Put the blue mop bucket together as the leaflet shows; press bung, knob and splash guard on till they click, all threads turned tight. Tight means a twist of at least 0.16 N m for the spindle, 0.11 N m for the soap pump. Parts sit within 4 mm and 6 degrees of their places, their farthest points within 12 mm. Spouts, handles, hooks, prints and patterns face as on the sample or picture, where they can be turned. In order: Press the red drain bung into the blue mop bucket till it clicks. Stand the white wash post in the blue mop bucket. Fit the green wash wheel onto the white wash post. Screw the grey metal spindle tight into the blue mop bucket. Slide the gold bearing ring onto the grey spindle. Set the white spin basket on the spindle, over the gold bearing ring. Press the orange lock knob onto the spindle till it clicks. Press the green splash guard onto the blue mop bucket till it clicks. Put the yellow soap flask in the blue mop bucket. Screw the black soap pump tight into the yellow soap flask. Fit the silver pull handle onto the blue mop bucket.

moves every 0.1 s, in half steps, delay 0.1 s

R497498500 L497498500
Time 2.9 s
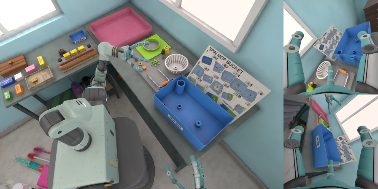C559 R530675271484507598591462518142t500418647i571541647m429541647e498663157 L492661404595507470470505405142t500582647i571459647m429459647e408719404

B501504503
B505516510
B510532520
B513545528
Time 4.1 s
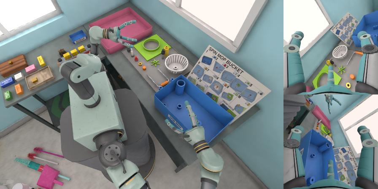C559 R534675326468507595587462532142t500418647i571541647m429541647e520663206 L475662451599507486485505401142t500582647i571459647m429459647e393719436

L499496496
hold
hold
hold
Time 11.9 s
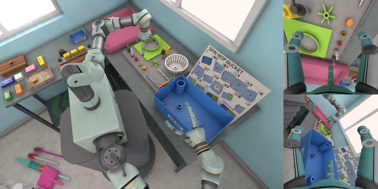C559 R534675324468507595587462532142t500418647i571541647m429541647e520663206 L491705477499600508478507403142t500582647i571459647m429459647e422659469

hold
R492498484 L483498500502498504500t500494500i495503500m505503500
R483498466 L464504501504498508500t500488500i489506500m511506500
R470496439 L436526506507496515500t500489500i490506500m510506500
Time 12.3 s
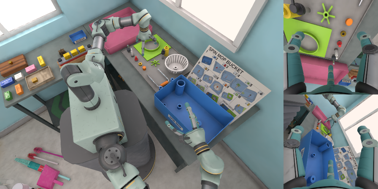C559 R533675323468507595587462532142t500418647i571541647m429541647e518663205 L489706477497600509478508403135t500575647i565462647m435462647e421658469

R461496420 L420550509510496520500t500491500i491505500m509505500
R455496406 L411572510511496523500t500494500i490506500m509506500
R453498402 L419580510512498521500t500495500i490506500m510506500
R452498399 L444574506508498516500t500495500i491505500m509505500
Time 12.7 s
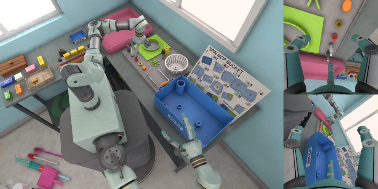C559 R527675310469507595587462532142t500418647i571541647m429541647e508661198 L477715479486598514479511403112t500566647i554469647m445469647e415659469

R452498399 L469560502505498511500t500493500i490506500m510505500
R454496403 L490536500t500492500i490506500m510505500
R457496410 L497516500502500501500t500492500i490506500m510506500
R465498425 Lt500492500i490506500m510506500
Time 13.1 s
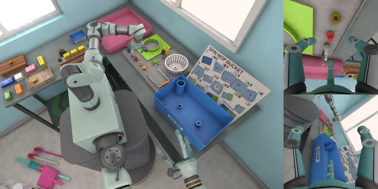C559 R518675291469507595587462531142t500418647i571541647m429541647e487657187 L471725480480597516479512403085t500556647i541476647m458476647e413660468

R474498444 L498498499t500492500i489506500m510506500
R483498468 Lt500492500i489506500m511506500
Lt500489500i489506500m511506500
Lt500488500i489507500m511507500
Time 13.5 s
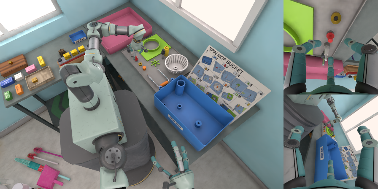C559 R515675284468507595587462532142t500418647i571541647m429541647e480655185 L471725480480597517479513403059t500545647i529483647m471483647e413660468

Lt500488500i493504500m510506500
Lt500487499i494503499m505503499
Lt500487499i496502499m504502499
Lt500496499i498501499
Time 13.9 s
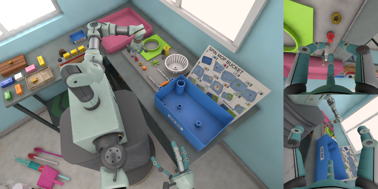C559 R515675284468507595587462532142t500418647i571541647m429541647e480655185 L471725480480597517479513403035t500529646i520488647m480488646e413660468

R497496498 Lt500490496i483510492m517510492
Lt500498500i499501500m501501500
R497496498 Lt500498502
Lt500500502
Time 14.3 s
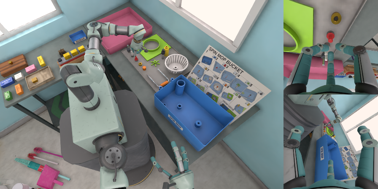C559 R515675283468507595587462532142t500418647i571541647m429541647e479655185 L471725480480597517479513403020t500523645i513492644m487492644e413660468

Lt500492497i491505496m509505496
Lt500498500i502499501m498499501
hold
L497508500
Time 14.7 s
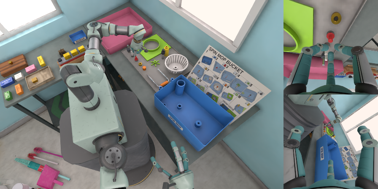C559 R515675283468507595587462532142t500418647i571541647m429541647e479655185 L471725480480597517479513403023t500521646i516491646m484491646e413660468

L497524500
L497542500
L497550500
L497550500
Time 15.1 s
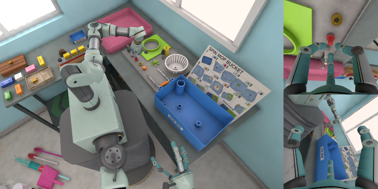C559 R515675283468507595587462532142t500418647i571541647m429541647e479655185 L471731480480597517479513403027t500522647i519489647m481489647e413662468

L497540500
L498528499
hold
hold
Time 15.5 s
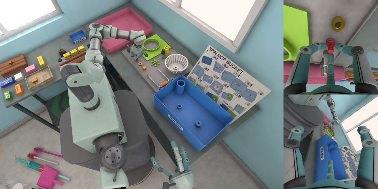C559 R515675283468507595587462532142t500418647i571541647m429541647e479655185 L471737480480597517479513403028t500522647i519489647m481489647e414663468

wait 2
L498498499t500495500i495503500m505503500
L500500500
Lt500495500i495503500m505503500
Lt500495500i495503500m505503500
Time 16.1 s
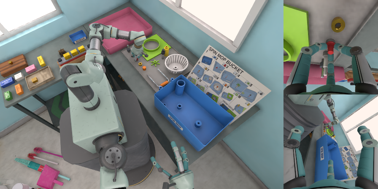C559 R515675283468507595587462532142t500418647i571541647m429541647e479655185 L471737480480597517479513403019t500517647i515491647m485491647e414663468

Lt500495500i495503500m505503500
Lt500497500i495503500m501501500
Lt500496498i494503497m506503497
L497494500t500489494i486508491m516509491
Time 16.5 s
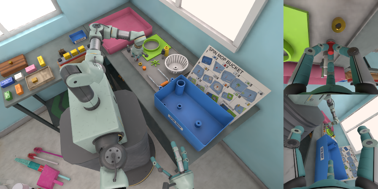C559 R515675283468507595587462532142t500418647i571541647m429541647e479655185 L471737480480597517479513403013t500515647i512493648m486492648e414663468

L497476500t500486492i482510488m520511488
L499454494i483510489
L511434471501496498500m518510489
L522426442504492498500
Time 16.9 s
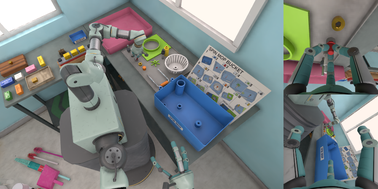C559 R515675284468507595587462532142t500418647i571541647m429541647e479655185 L471734480480597517479513403010t500513646i511494647m488493647e414662468

L538430414505488496500
L546442395505486496500
L552452384504484495500t500485492i481511487m519512487
L551456381504484495500t500487493i483510488m517511488
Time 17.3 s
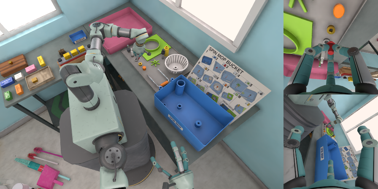C559 R515675283468507595587462532142t500418647i571541647m429541647e479655185 L477723468481597518485516402010t500513646i511494647m488493647e418662469

L551456381502484494500i483509489m517511489e592498500
L551456381502486494500e602484495
L551456381499486494500e609472490
L551456381499486494500e613468483
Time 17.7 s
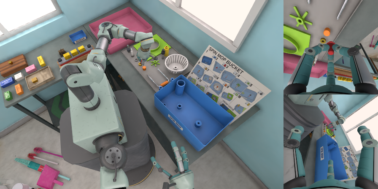C559 R515675283468507595587462532142t500418647i571541647m429541647e479655185 L487715444483597518496518402010t500513646i511494646m488493647e438661468

L550456383496484495500e614470476
L550456383496484495500e618478469
Re504502501 L550458383495484496500e615478460
L550458383495484496500e616480453
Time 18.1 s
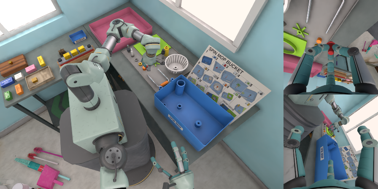C559 R515675283468507595587462532142t500418647i571541647m429541647e479654185 L496707424485598516505517402010t500513646i511494646m488493647e458656463

L552456384494484498500e617488444
Re504506498 L550456383494484498500e614492434
L550456383493484500500
L549462385494484501500e602482423
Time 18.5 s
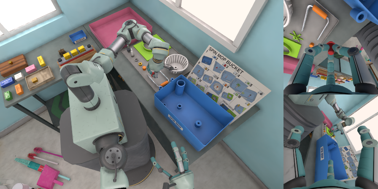C559 R515674283468507595587462532142t500418647i571541647m429541647e479655185 L506700403485598511515514402010t500513646i511494646m488493647e478654453

L552460384495482504500t500486493i483510489m518512489
L552468384495482504500
L546504395496484505500
R496498502 L538546409496484505500t500487493i484509490m517511489
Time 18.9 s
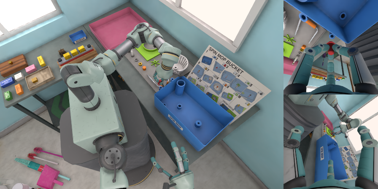C559 R515675283468507595587462532142t500418647i571541647m429541647e479655185 L515694383481598507525512404010t500513646i511494646m488493647e495651437

L526590440498484506500
L515616466498484506500e518598471
L504624488498486506500t500486492i483510488m518512488e502604484
L500618497498486506500t500487493i484509490m517511489
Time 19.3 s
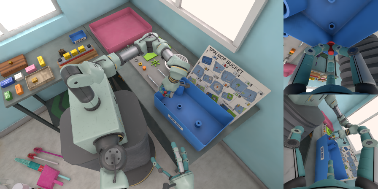C559 R515675283468507595587462532142t500418647i571541647m429541647e479656185 L520709372477597504533512407010t500513646i511494646m488493647e500666431

L497596500499490504500
L497572500
L497540500
hold
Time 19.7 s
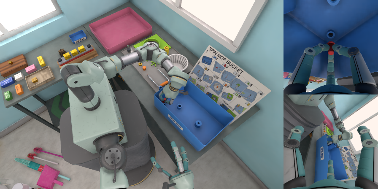C559 R515675283468507595587462532142t500418647i571541647m429541647e479655185 L520726372473596503538513408010t500514646i511494646m488494647e498676430

hold
hold
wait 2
L498498503
L496498505
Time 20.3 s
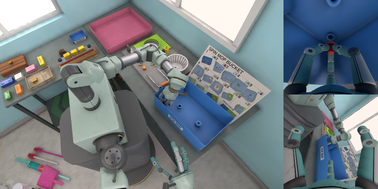C559 R515675283468507595587462532142t500418647i571541647m429541647e479655185 L520727372474597503538513408010t500514646i511494646m488494647e498677430

hold
hold
hold
L497508500499500494500
L496518499498500489500
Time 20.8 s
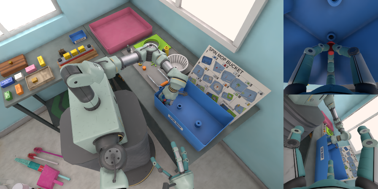C559 R515675283468507595587462532142t500418647i571541647m429541647e479655185 L519727372474597503538513408010t500514646i511494646m488494647e498677431

L494526501498500489500
L494524501499500492500
L497522500
L497518500500500497500
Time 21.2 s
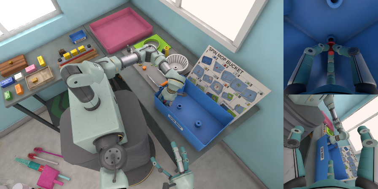C559 R515675283468507595587462532142t500418647i571541647m429541647e479655185 L519731372479598502539510408010t500514646i511494646m488494647e496680432

L500514500
L497512500
hold
hold
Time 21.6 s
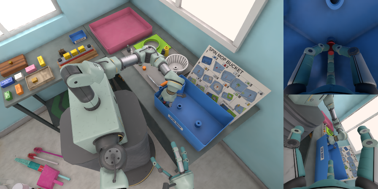C559 R515675283468507595587462532142t500418647i571541647m429541647e479655185 L519735372480598502539509408010t500514646i511494646m488494647e495682432

hold
L497506500t500483490i480512486m521514485
L497512500t500474483i469518474m531520473
L497518500t500467476i463522462m538524461
L498522503t500464471i460524455m541525453
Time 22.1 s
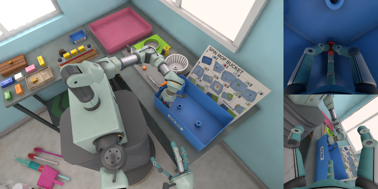C559 R515675283468507595587462532142t500418647i571541647m429541647e479655185 L519735372480598502539509408009t500513646i510494646m488494646e495683431

L498524503t500461467i458525448m544526446
L498526503t500461465i457526446m545527443
L498530503i457526445m545526444
L495534504
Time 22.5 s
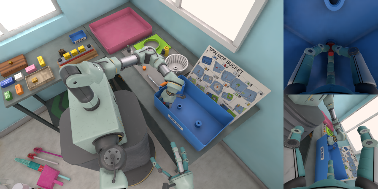C559 R514675283468507595587462532142t500418647i571541647m429541647e479655185 L519737372480598502539509408008t500512645i509494645m489493646e495684431

Lt500462467
L496526505
hold
hold
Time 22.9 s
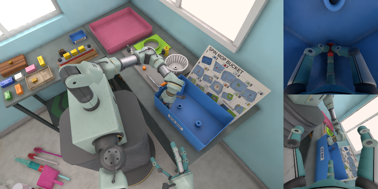C559 R514675283468507595587462532142t500418647i571541647m429541647e479655185 L520738372481598501539509408008t500511644i509493644m488492646e495684431

L495516504
L495508504
L495498504e498506499
L496492505
L496490502
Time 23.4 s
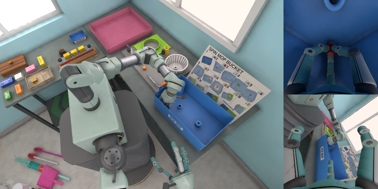C559 R515675283468507595587462532142t500418647i571541647m429541647e479655185 L519738372480598502539509408008t500511644i509493645m488493646e495684431

L496492502
hold
L497492500
hold
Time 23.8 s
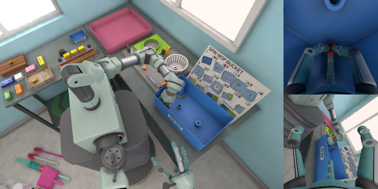C559 R515675283468507595587462532142t500418647i571541647m429541647e479655185 L519737372480598502539509408008t500511644i509493645m489493646e495684431

Lt500469477i463522462m539523461
L499496502t500488494i485509491m516510491
L500498500t500501500i500500501m500500501
Lt500502500i501499500m499499500
L499496502t500503499i502499499m498499499
L499480502t500503500i503499499m498499499
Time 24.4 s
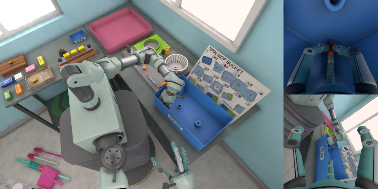C559 R515675283468507595587462532142t500418647i571541647m429541647e479655185 L519737372480598502539509408013t500514645i511492646m486492648e495684431

L499454502t500506501i507497500m495497499
L497420500
L496392502t500504501m497499500
L495372504t500502501i502499501e519422501
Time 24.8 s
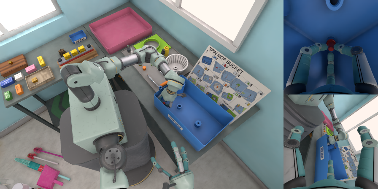C559 R515675283468507595587462532142t500418647i571541647m429541647e479655185 L519731372480598502539509408024t500519646i517490646m482489646e496680432

L495364506
L491364513
L486366522
L480370538
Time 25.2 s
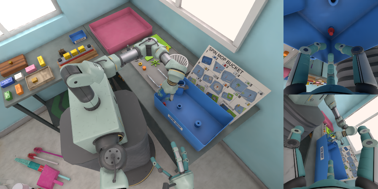C559 R515675283468507595587462532142t500418647i571541647m429541647e479655185 L519709373481598502539509408027t500521646i519489647m481489646e498665433

L471380553
L462402576500500497500
L451428595500502493500e422448574
L444464612501502488500e404480586
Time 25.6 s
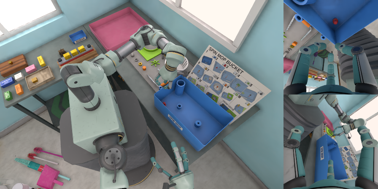C559 R515675283468507595587462532142t500418647i571541647m429541647e479655185 L515688381481598502539509408027t500521646i519489647m481489646e493649439

L439496619501502488500e390500588
L439520622503502490500e380510584
L441530620504502491500
L442534618504504491500
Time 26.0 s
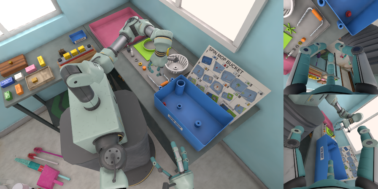C559 R515675283468507595587462532142t500418647i571541647m429541647e479655185 L505686403489599502538507408027t500521646i519489647m481489646e469648458

L442534618503504492500
L439536619502502494500
L439536619504502495500
L441536620504502495500
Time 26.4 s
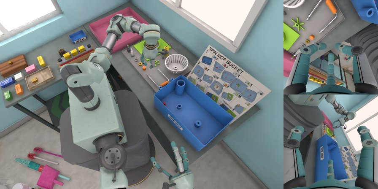C559 R515675283468507595587462532142t500418647i571541647m429541647e479655185 L495692424493600504537506407027t500521646i519489647m481489646e444651467

L442534618504504495500
L442534618
L442534618501502496500
L442536618500502497500
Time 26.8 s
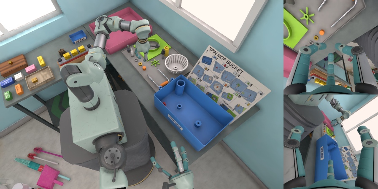C559 R515675283468507595587462532142t500418647i571541647m429541647e479655185 L485699445496600505535506407027t500521646i519489647m481489646e422654469

L442534618500502497500
L442534618498502499500
L442534618498502499500
L443536617497504498500
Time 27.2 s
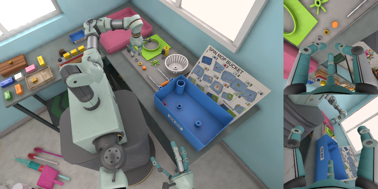C559 R514675283468507595587462532142t500418647i571541647m429541647e479655185 L475705465497600504534505406027t500521646i519489647m481489646e406656467

L442538614495504496500
L445542611
L449546601495502496500
L463548572
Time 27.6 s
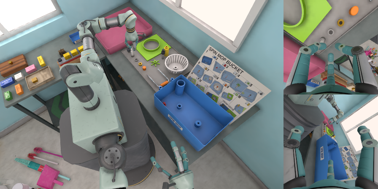C559 R514675284468507595587462532142t500418647i571541647m429541647e479655185 L467711483499600501533501406027t500521646i519489647m481489646e400656465

L478546541
L491530516501500498500
hold
hold
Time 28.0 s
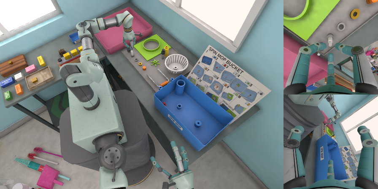C559 R515675284468507595587462532142t500418647i571541647m429541647e479655185 L462720493500600499532500405027t500521646i519489647m481489646e398656465

hold
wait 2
L500498497
L501496496
hold
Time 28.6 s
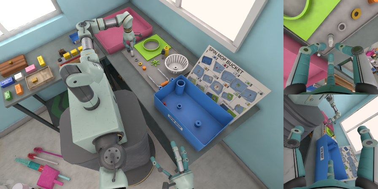C559 R514675284468507595587462532142t500418647i571541647m429541647e479655185 L462720493500600500532500405027t500521646i519489647m481489646e398656465

hold
hold
L500516500
L500534500
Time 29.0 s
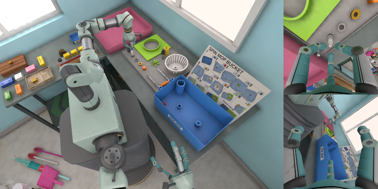C559 R514675284468507595587462532142t500418647i571541647m429541647e479655185 L462720493500600500532500405027t500521646i519489647m481489646e398656465

L499550502
L497552500
L498546499
L500534497
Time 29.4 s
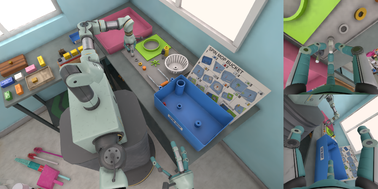C559 R515675284468507595587462532142t500418647i571541647m429541647e479655185 L462729493500600500533500405027t500521646i519489647m481489646e399657465

L500520497
hold
hold
hold
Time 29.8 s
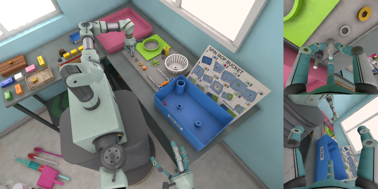C559 R514675284468507595587462532142t500418647i571541647m429541647e479655185 L463732493500600500532500405027t500521646i519489647m481489646e400657465

L498498499t500496500i497503500m503502500
Lt500495500i496503500m504502500
Lt500495500i496503500m504502500
L498498499t500495500i495503500m504502500
Lt500495500i495503500m504502500
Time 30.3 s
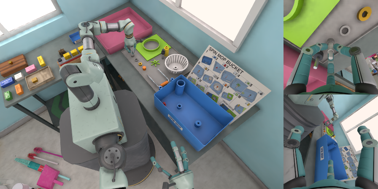C559 R515675284468507595587462532142t500418647i571541647m429541647e479655185 L463732493500600500532500405017t500515647i514492647m485492647e400657465

Lt500495500i495503500m504502500
Lt500499499i498501499m501501499
L498494499t500483490i478513484m522513485
L498476499t500468476i461522461m538522463
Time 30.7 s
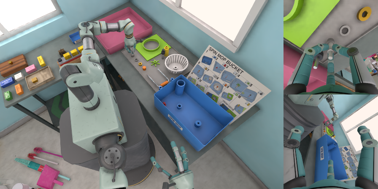C559 R515675284468507595587462532142t500418647i571541647m429541647e479655185 L463732493500600500533500405011t500512646i511494646m487493646e400657465

L501454496501502498500t500460464i455526442m545526444
L513432475505502496500t500461465i456525444m544525445
L530424448510500497500t500462466m544525446
L549430419514500495500t500463467
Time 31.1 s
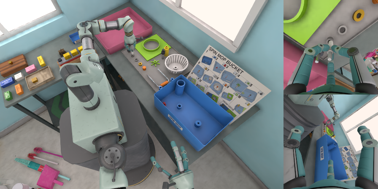C559 R514675284468507595587462532142t500418647i571541647m429541647e479655185 L465723490501600502532502405008t500510644i510494645m488493645e398656465

L560442400515500493500t500463468
L567454390514500491500
L568460389514500488500
L569462387512500487500
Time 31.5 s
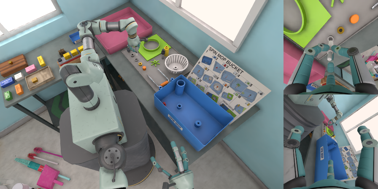C559 R515675283468507595587462532142t500418647i571541647m429541647e479656185 L474715475505599510532508406008t500510644i510494645m488493645e400656466

L569464387509500487500
Re502502501 L569464387507500487500e583496515
L568464389505502486500
L568462389502502487500
